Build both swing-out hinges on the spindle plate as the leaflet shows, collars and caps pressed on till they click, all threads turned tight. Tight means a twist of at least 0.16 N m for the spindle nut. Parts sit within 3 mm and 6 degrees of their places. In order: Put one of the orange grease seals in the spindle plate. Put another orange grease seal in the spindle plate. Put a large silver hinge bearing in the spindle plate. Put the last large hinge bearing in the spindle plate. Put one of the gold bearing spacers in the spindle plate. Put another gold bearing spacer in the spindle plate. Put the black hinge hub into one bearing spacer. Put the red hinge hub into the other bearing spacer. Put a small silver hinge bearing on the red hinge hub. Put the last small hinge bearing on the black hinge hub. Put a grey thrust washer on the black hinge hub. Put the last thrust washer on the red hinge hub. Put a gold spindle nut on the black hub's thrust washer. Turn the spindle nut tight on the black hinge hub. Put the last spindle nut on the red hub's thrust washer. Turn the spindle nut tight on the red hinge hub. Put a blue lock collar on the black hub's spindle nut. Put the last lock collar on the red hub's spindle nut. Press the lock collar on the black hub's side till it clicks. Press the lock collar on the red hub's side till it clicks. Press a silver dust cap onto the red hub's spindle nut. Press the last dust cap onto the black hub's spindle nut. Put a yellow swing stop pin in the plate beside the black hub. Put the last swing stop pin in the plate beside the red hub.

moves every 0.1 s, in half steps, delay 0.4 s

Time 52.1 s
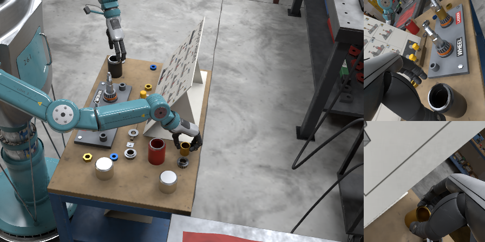C545 R521773492500600499600500505026t515525624i521566625m504566625e428720469 L452754595500600500454500589072t515497625i521410626m504410625e404696677

R488396502
R468404505
R444418509
R420442513
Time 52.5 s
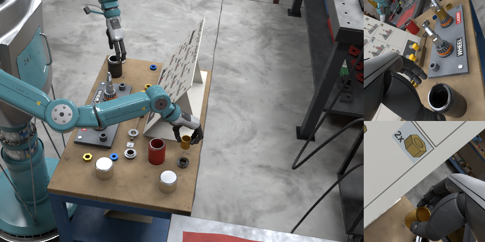C545 R521759492501600499600499505026t515525624i522565626m504566625e429714464 L452754595500600500454500589072t515497625i521410626m504410625e404696677

R406466514
R400482520
R398488528e471516462
R401490538
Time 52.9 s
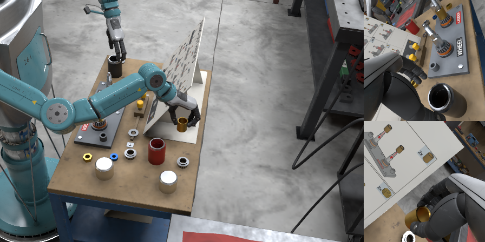C545 R513740493501600499600499505026t515525624i522565626m504566625e426712456 L452754595500600500454500589072t515497625i521410626m504410625e404696677

R405492549
R411492561
R419490571
R429490581e523502538
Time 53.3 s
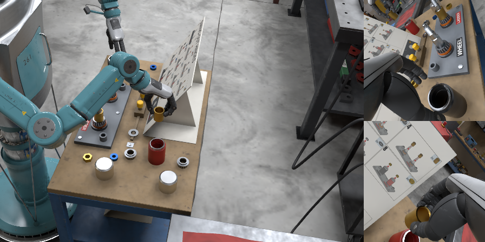C545 R492736498501600499600499505026t515525624i522565626m504566625e420716448 L452754595500600500454500589072t515497625i521410626m504410625e404696677

R437490587e533480543
R445490591e541456543
R449490593e543440549
R450490595e543432557
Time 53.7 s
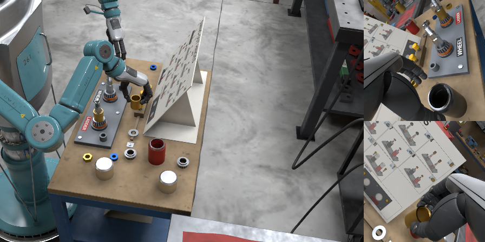C545 R474734511501600499600499505026t515525624i522565626m504566625e422718452 L452754595500600500454500589072t515497625i521410626m504410625e404696677

R452488595e541426565
R453492593e535426571
R455496591502500502500e525428578
R463510573e515440562
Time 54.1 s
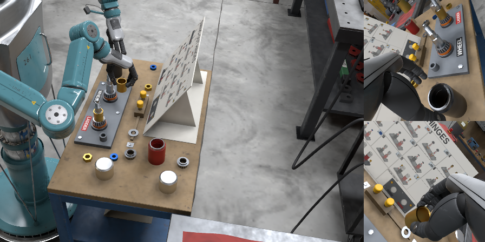C545 R462732530501600499600499505026t515525624i522565626m504566625e430707462 L452754595500600500454500589072t515497625i521410626m504410625e404696677

R477528544e507464534
R490532518e502486516
Re500496504
R498502502
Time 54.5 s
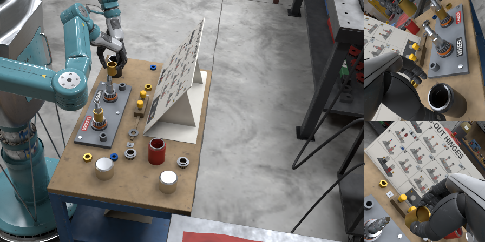C545 R453731550500600499600500505026t515525624i522565626m504566625e436692478 L452754595500600500454500589072t515497625i521410626m504410625e404696677

R500500500
Rt503519495i498487496
hold
hold
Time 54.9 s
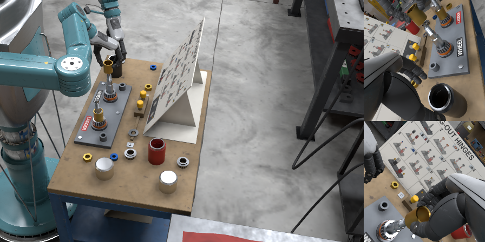C545 R450735553500600500600500505026t515525624i522565626m504566625e436690480 L452754595500600500454500589072t515497625i521410626m504410625e404696677

R500510502500500498500 L494516498
R502522502502500496500 L490534494498500500500
R502532502 L492544496
R500540500 L498542498
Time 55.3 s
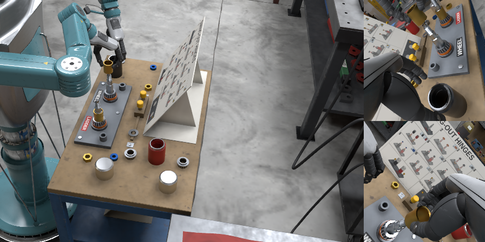C545 R450736553500600500600500505026t515525624i520565626m504566625e436691479 L452754595500600500454500589072t515497625i521410626m504410625e404696677

R500546500 L498534500
R500550500 L500522500
R500552500e498522500 L500512500
R500552500
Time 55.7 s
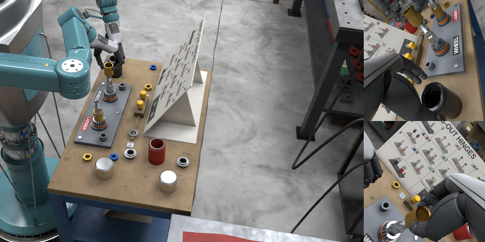C545 R451741554501600501600498505026t515525624i520565626m504566625e436694479 L451761595500600500454500589072t515497625i521410626m504410625e404698676

R500548500
R498542500
R498532500
R500520500t501519495i500487496
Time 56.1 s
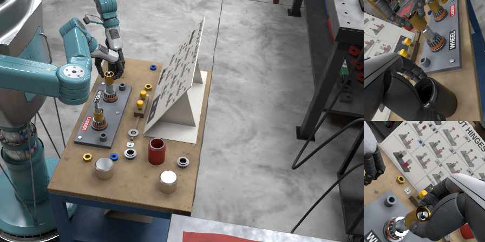C545 R451751554501600501600498505026t515525624i520565626m504566625e436700479 L451765595500600499454500589072t515497625i521410626m504410625e405699676

hold
hold
R500500500
hold
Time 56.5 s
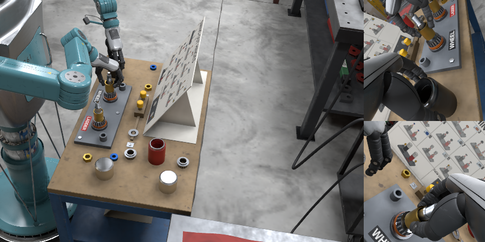C545 R451759554502600501600498505026t515525624i520565626m504566625e435704479 L451765595500600500454500589072t515497625i521410626m504410625e405699676

hold
Rt500510498i500494498m501496499 Lt500495500i500504500m500505500
Rt501500500i500500501m500499500
Rt500499500i500501500m500501500 Li500504500m500505500
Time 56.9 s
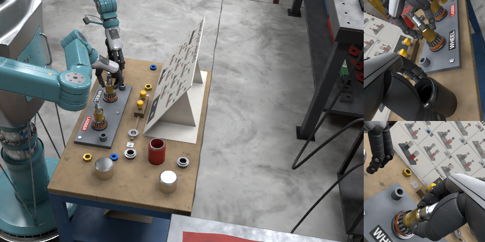C545 R451760554502600501600498505026t515525624i521565626m504566625e435704479 L451765595500600500454500589072t515497625i521410626m504410625e405699676

Rt500499500i500501500m500502500 Lt500496500i500504500m500505500
Rt500499500i500502500m500502500 Lt500496500i500504500m500505500
Rt500498500i500503500m500503500 Lt500496500i500505500m500505500
Rt500492500i500510500m500509500 Lt500496500i500505500m500505500
Rt500487500i500514499m500514500 Lt500496500i500505500m500505500
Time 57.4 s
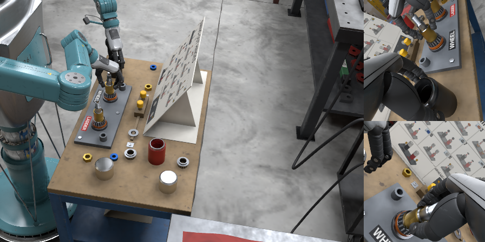C545 R451760554502600501600498505029t515523624i521567626m504567626e435704479 L451765595500600500454500589062t515492625i521415626m505416625e405699676

Rt500483500i500517499m500517500 Lt500501500i500505500m499500500
Rt500487500i500514500m500514500 Lt500493499m500502499
Ri500509500 Lt501479497i500512498m500507498
Lt502465492i499521495m500512497
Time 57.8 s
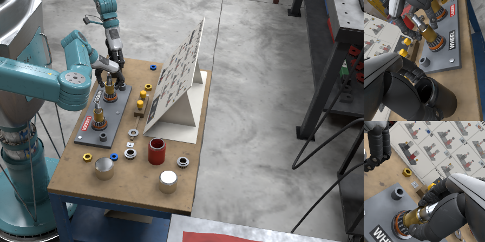C545 R451760554502600501600498505045t515516624i521576626m504576626e435704479 L451765595500600499454500589053t515489625i521420626m505421626e405699676

Lt503464491i499523495m500513497
Lt503463490i499525494m500515497
R500488500 L500488500
R500466500 L500468500
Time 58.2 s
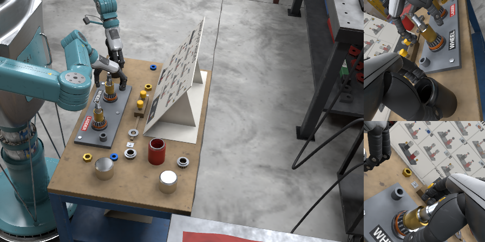C545 R451760554502600501600498505072t515503624i521590626m504590626e435704479 L451765595500600499454500589049t515486624i521422625m504422625e405699676

R508450484500498500500 L502438498t503463490m501514496
R521446458500496500500e499460452 L500412498
R533458433500494500500e491462426 L500394494
R541478415500494500500e479474408 L500390488
R545494407500494500500 L502396472
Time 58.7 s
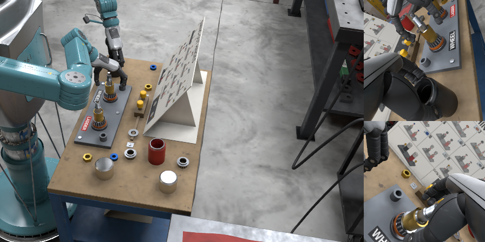C545 R451756554502600501600498505072t515503624i521590625m504590626e435701478 L451762595500600500454500589049t515486624i521422625m503422626e404697677

R548500405498492502500 L505408450
R548500405498492502500 L503426428
R550498403500494500500 L501444412e605526440
R550498405500494500500 L496458404e609520424
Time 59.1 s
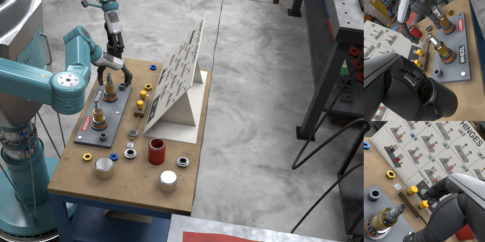C545 R458748539502600501600498509072t515503624i521590625m504590626e431695460 L451741593500600500454500589049t515486624i521422625m504422626e406694677

R550498405500492500500 L494468400e605514414
R553498409500492500500 L494474400e596508406
R557498411500492500500 L496478402e584502401
R561498415500492500500 L497494420e557504423
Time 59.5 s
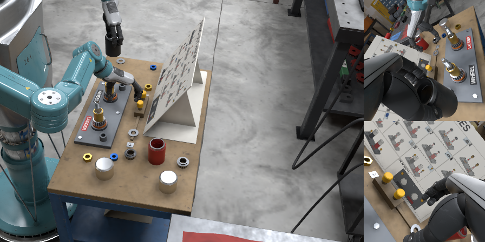C545 R469748519501600500599499515072t515503624i521590625m504590626e422694442 L452727578500600500454500589049t515486624i521422625m504422626e426699665

R567500417500494500500 L499520452e527514454
R569502425500494500500 L500526480e506516484
R569508431498494500500 Le500510498
R555518447498494500500
